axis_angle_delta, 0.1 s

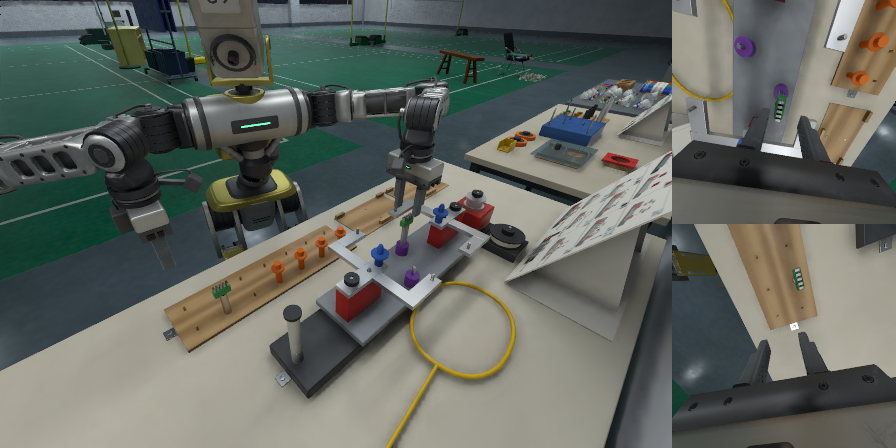R 360 -260 182, -1 0 -100, 98 18 -1, 40. L 431 246 183, 0 1 -100, -97 -23 0, 40. Base. Camera 879 -180 559, -72 38 -58, 47 88 1

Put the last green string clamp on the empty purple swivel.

right position: 1.6 4.4 -2.3; rotation: 0.00 0.00 1.00 3.0
left position: -3.1 0.8 2.5; rotation: 0.00 0.00 -1.00 6.0
base: 0.0 0.0 0.0
